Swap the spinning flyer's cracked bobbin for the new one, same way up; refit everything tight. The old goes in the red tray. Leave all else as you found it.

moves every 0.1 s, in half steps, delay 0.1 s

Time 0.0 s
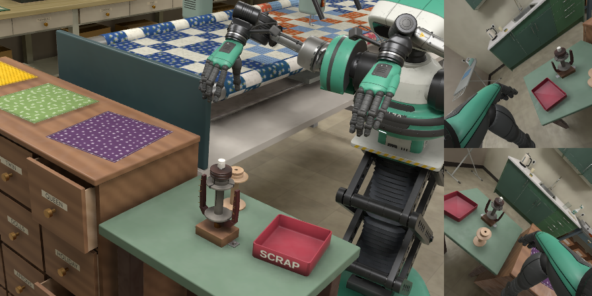C526 R513634608501600499445500417096t515488623i521606624m504606625r487607622l472604602e540611709 L591623542500600500556500583096t515512623i521394624m504394625r487393622l472396602e683602543

hold
B503503500
B510509500
B520518500
B527524500
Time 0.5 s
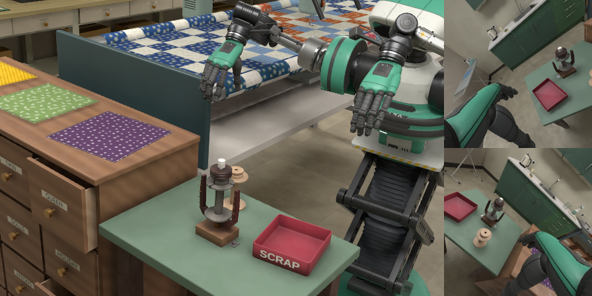C526 R514633605501600499445499417096t515488623i521606624m504606625r487607622l472604602e540611704 L592622539500600499556500583096t515512623i521394624m504394625r487393622l472396602e684602538

B529527500
B526523500
R501498504 B518516499
hold
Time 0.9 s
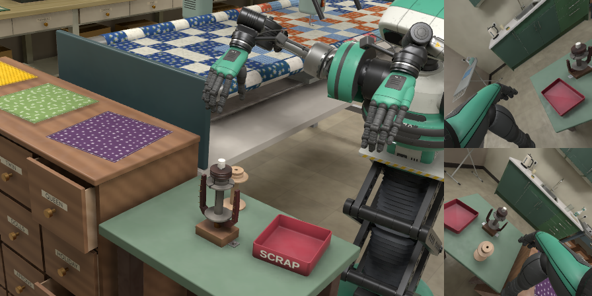C526 R516634588500600500445500417096t515488623i521606624m504606625r487607622l472604602e542611690 L594624522500600501556499583096t515512623i521394624m504394625r487393622l472396602e686602524

hold
hold
hold
hold
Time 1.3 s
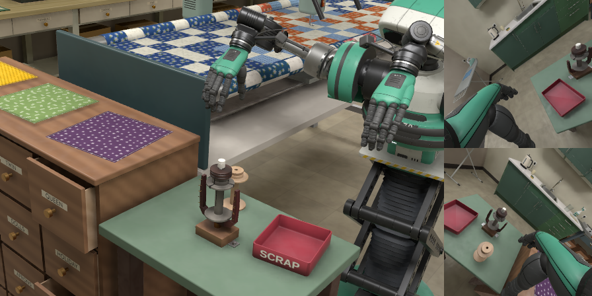C526 R516633591501600499445500417096t515488623i521606624m504606625r487607622l472604602e543611690 L593623524500600500556500583096t515512623i521394624m504394625r487393622l472396602e685602524

hold
hold
L501496504
hold
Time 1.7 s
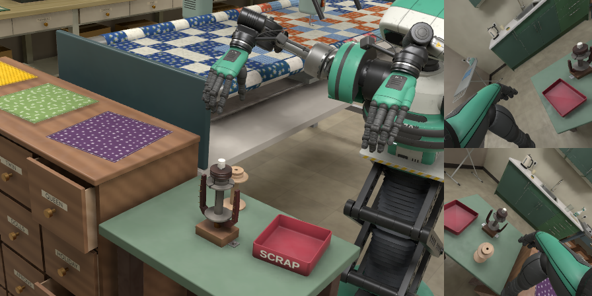C526 R516634589501600499445500417096t515488623i521606624m504606625r487607622l472604602e543611690 L594623523500600500556500583096t515512623i521394624m504394625r487393622l472396602e685602524

hold
hold
hold
Ri501500500r500487501l500497502
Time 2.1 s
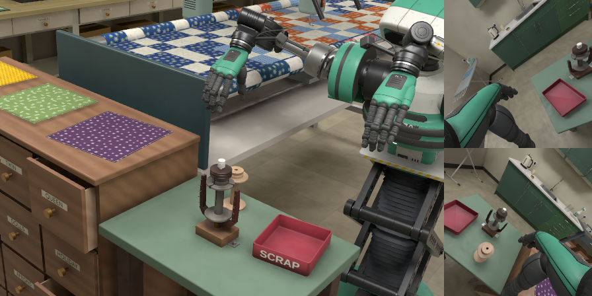C526 R516634589501600499445500417096t515488623i521606624m504606625r487607622l472604602e543611690 L594623523500600500556500583096t515512623i521394624m504394625r487393622l472396602e685602524

Ri502500500m501500500r500460494l502476507
Rm502500500r502438468l506444494
Ri502500500m502500500r503447450l507438465
Rr502473452l505460454
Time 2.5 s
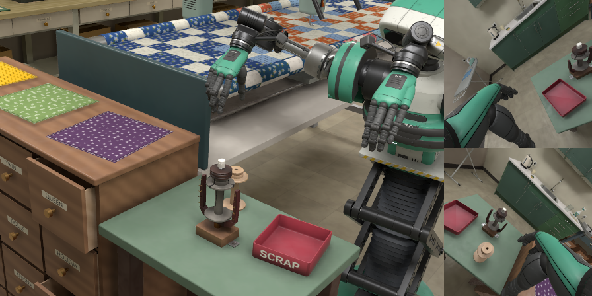C526 R516634590501600499445500417096t515488623i523605624m506606625r489545594l477550598e543611690 L594623523500600500556500583096t515512623i521394624m504394625r487393622l472396602e685602524

Rr501495473l502489463
Rl500500487
Rt500501500i500497501m500499500r500501497l500501494
Rt500506501i500490501m500493500 L511500494
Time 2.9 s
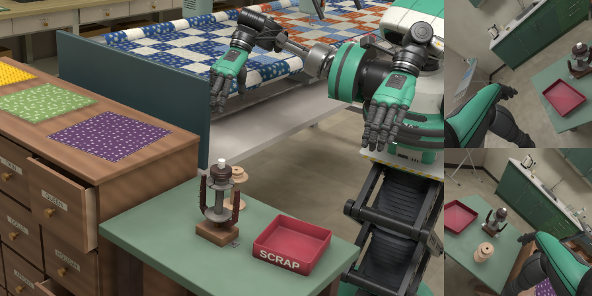C526 R516633590501600499445500417096t515488623i524605624m506606625r490540567l478538562e543611690 L594623523500600500556500583096t515512623i521394624m504394625r487393622l472396602e685602524

R498498500t500511501i500485501m500488500r500500499 L525498483
R496498501t500515501i500488500m500488500 L545498471
R496496501t500513501i500490500m500488500 L562498460
R496498501t500511500i500496500m500489500 L562500460
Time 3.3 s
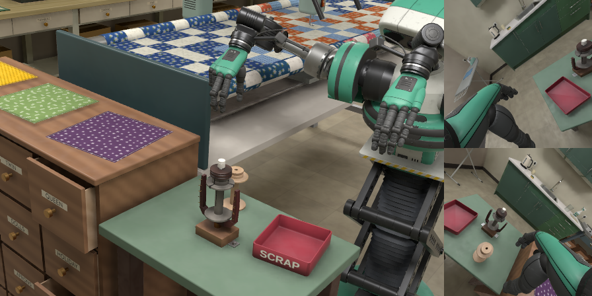C526 R515633590501600499445500417073t515503625i524589625m506593625r490540566l478539560e543611690 L601623518500600500556500583096t515512623i521394624m504394625r487393622l472396602e693604522

R496498501t500505500i500495500m500495500 L549498466
Rt500504500m500495500 L529500480
R498500502t500506500i500496500r500500499
Rt500499500i500499500m500499500r501500500
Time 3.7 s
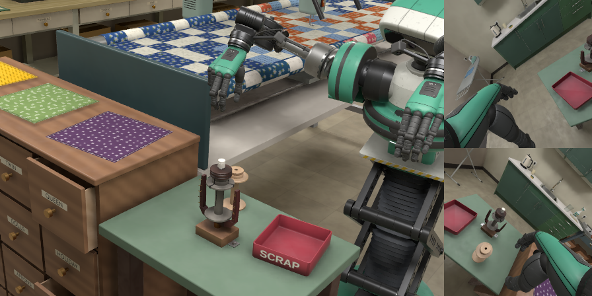C526 R515633590501600499445500417060t515509625i524584626m506585625r490540566l478539560e543611690 L608623513500600500556500583096t515512623i521394624m504394625r487393622l472396602e700607522

Rt500504500i500498500m500498500r500500499
Rt500498500i500501500m501500500r500500501
R500498500
R496498503
R489500506497504496500
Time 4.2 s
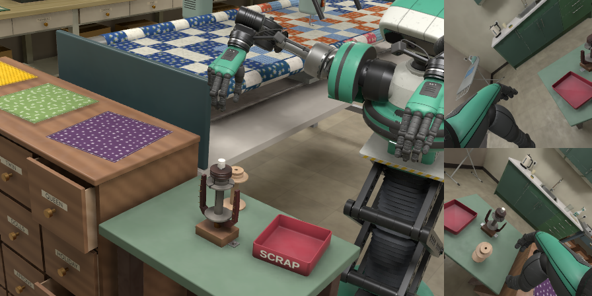C526 R514633590500600499445500417060t515509625i524584626m507584625r490540566l478539560e543611690 L608623513500600500556500583096t515512623i521394624m504394625r487393622l472396602e700607522

R481502510497508494500
R472506513496510491500e496522503
R465508517494512489500m499500500e494528501 Le503496504
R461512518493514485500e491538498
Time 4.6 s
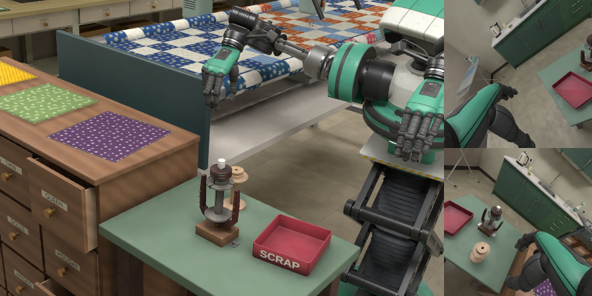C526 R509634592506600496439501420060t515509625i524584626m507585625r490540567l478539560e542616691 L608623514500600500556500583096t515512623i521394624m504394625r487393622l472396602e700607522

R460516514493514483500e488544492
R461524509494514481500e483550483
R463528499494512479500e481554475
R468532490498510478500e479552465
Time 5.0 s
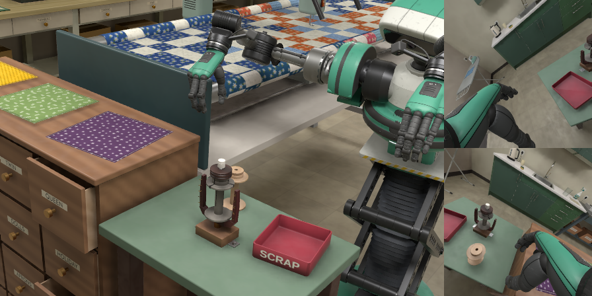C526 R502638594519598490433505426060t515509625i524584626m506585625r490540567l478539560e539626688 L608623514500600500556500583096t515512623i521394624m504394625r487393622l472396602e700606522

R475532476500506478500e476546450
R485530462502504479500e477538443
R495526450504500481500e477530433
R503518440508498486500e478518425
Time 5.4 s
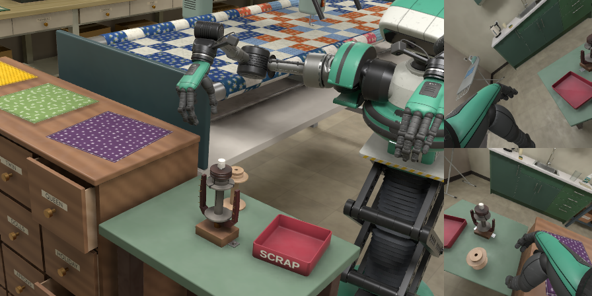C526 R499644587533594490432517429060t515509625i524584626m506585625r490540567l478539560e534634676 L608623514500600500556500583096t515512623i521394624m504394625r487393622l472396602e700606522

R511510429510496490500e480508416
R515504420511498496500e483498412
R521494406515502501500e488484405
R525488396516506511500e493472400
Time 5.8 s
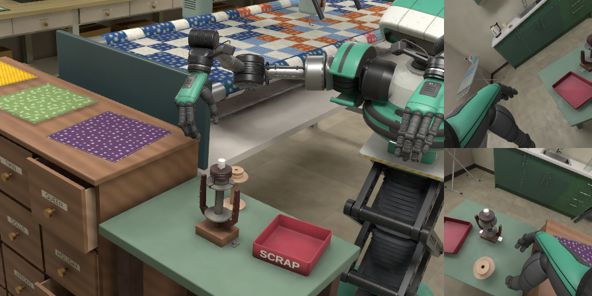C526 R502646571538593498434526429060t515509625i524584626m506585625r490540567l478539560e530634658 L608623514500600500556500583096t515512623i521394624m504394625r487393622l472396602e700606522

R529480387514512522500e501466396
R531474386510516531500e508464403
R533468396504518534500e513464410
R531466409500516535500e516466426
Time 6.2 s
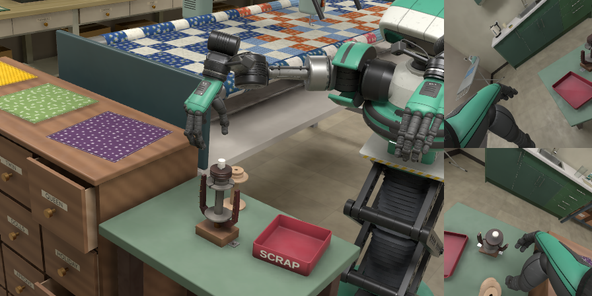C526 R507641549521598504424519438060t515509625i524584626m506585625r490540567l478539560e532627638 L608623513500600500556500583096t515512623i521394624m504394625r487393622l472396602e700606522

R528464423498514531500e519468437
R523470441495510527500e516474454
R518474458496508521500e513482471
R514484475496504513500
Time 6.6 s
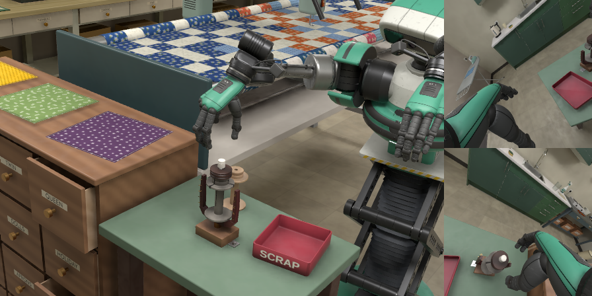C526 R511635536502600501417502444060t515509625i524584626m506585625r490540567l478539560e535621628 L608623513500600500556500583096t515512623i521394624m504394625r487393622l472396602e700606522

hold
hold
hold
hold
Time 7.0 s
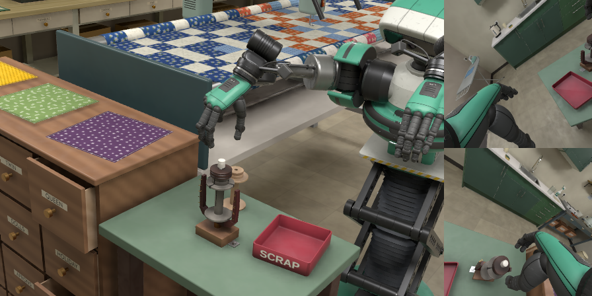C526 R512634535500600500417500445060t515509625i524584626m506585625r490540567l478539560e535620627 L608623513500600500556500583096t515512623i521394624m504394625r487393622l472396602e700606522

hold
R499516496500502500500
R499534494
R499550494
R500556498t500502500i500498500m500497500
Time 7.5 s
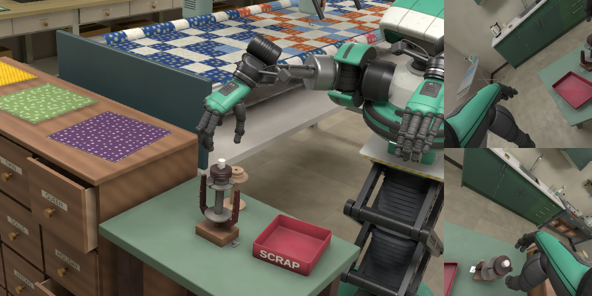C526 R512639534500600500416500445060t515509625i524584626m506585625r490540567l478539560e535623627 L608623513500600500556500583096t515512623i521394624m504394625r487393622l472396602e700606522

R500560500t500504500i500495500m500495500
R500558500
R500546500t500504500i500495500m500495500
R500530500t500504500i500495500m500495500
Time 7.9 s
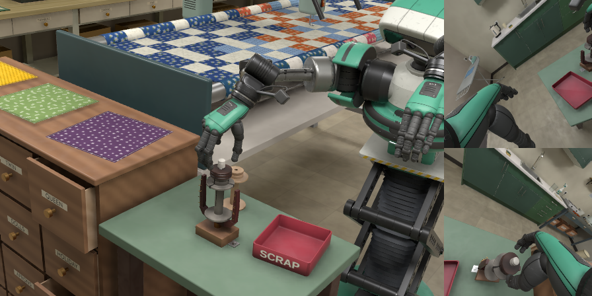C526 R511650534500600500416500445053t515512625i524580626m506580625r490540567l478539560e534628629 L608623514500600500556500583096t515512623i521394624m504394625r487393622l472396602e700606522

R500514502t500504500i500495500m500495500
Rt500504500i500495500m500495500
Rt500504500i500499500m500495500
R502500500t500507499i499495499m500496499r500500499
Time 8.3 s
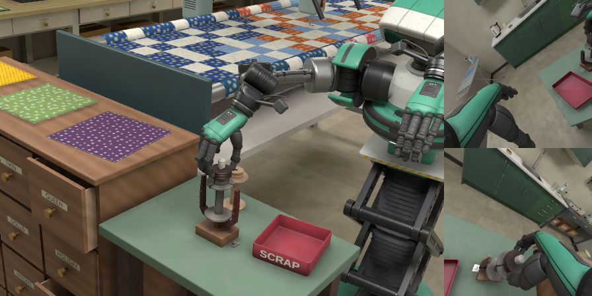C526 R511653534500600500416500445044t515516625i524576626m506575626r490540566l478539560e534629630 L608623513500600500556500583096t515512623i521394624m504394625r487393622l472396602e700606522

Rt501524494i499487497m500489496r500500497l501500498
R502500500500492500500t503539487i498479495m500481493
R500500502500476500500t504543484i498477494m500479492r500500497l501500497e495500517
R500500502500462500500t504544483i497475493m500477491r500500497
R500500500500456500500r500500497l501500497
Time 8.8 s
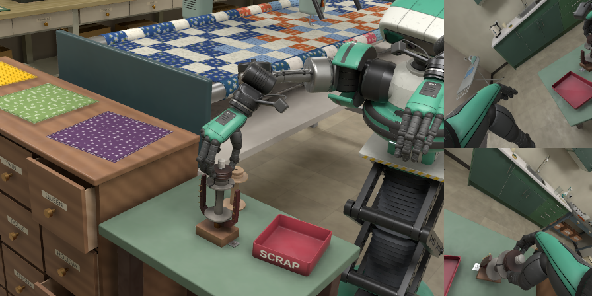C526 R511653534500600500424500435040t520519624i524575625m506573625r490540563l479539557e533629632 L608623514500600500556500583096t515512623i521394624m504394625r487393622l472396602e700606522

R502500498500456500500t499543483m500479492r500500497
R502500500500456500500r500500497l500500498
R502500500498456500500t497543483l500500498
R502500500498456500500t496543483r500501497l500500498
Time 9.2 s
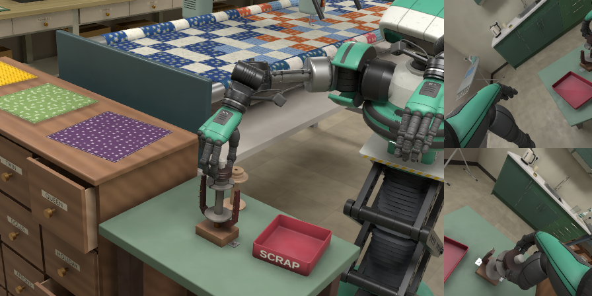C526 R511653534500600500447500415040t520519624i523575625m506573625r490540560l479539554e532631636 L608623514500600500556500583096t515512623i521394624m504394625r487393622l472396602e700606522

R502500500500456500500e498500509
R502500500500456500500
R500500500500466500500m499478491r499501498l500501499
Rt501540485i498477494m499479492
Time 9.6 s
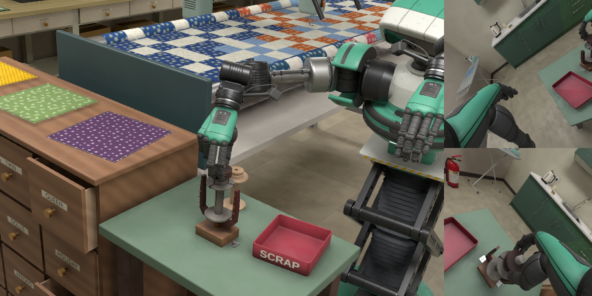C526 R512653534500600500472500404040t515519624i524574625m506574625r490541557l479539552e532631636 L608623513500600500556500583096t515512623i521394624m504394625r487393622l472396602e700606522

Rt502541484
Rt503543483i497476493m500477491r500502499l500501499
Ri497477494
Rt502534490i497483496m500483494r500501500
R498500498t500512498i499494499m500494498r500499500
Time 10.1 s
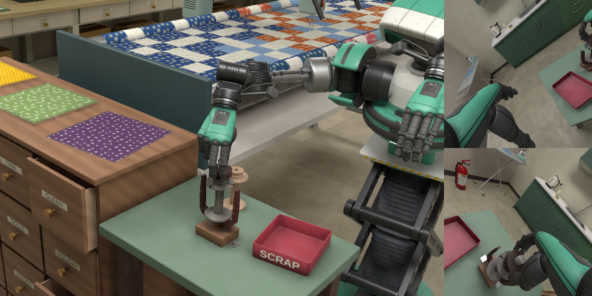C526 R512653534500600500474500403040t514519624i525574625m505574625r490543556l478541551e532631636 L608623513500600500556500583096t515512623i521394624m504394625r487393622l472396602e700606522

R493500493t500499500i500501500m500501500l500499501
R471500487500502500500t500499500
R449500477500504500500t500500499i500502500m500503500
R451500456500506500500t499502499i500503500m500504500
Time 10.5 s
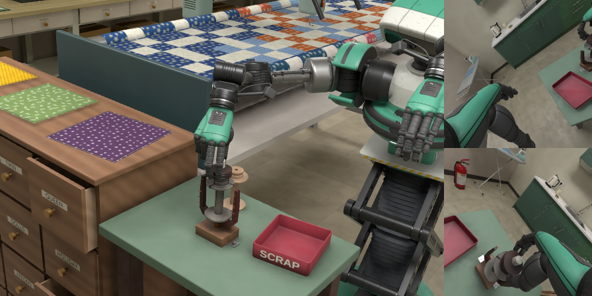C526 R507653532500600500473500404049t515511624i525575625m505574625r490542556l478540552e533630633 L608623514500600500556500583096t515512623i521394624m504394625r487393622l472396602e700606522

R472502438500506500500t500500499i500506500m500506500r500499502l501500501
R506498434498506500500t502497500i500510500m500509500r500498503l501499503
R534498445498506500500t505498501i499507500m501506500r500499505
R556496471498506500500t508500501i499503500l501499506
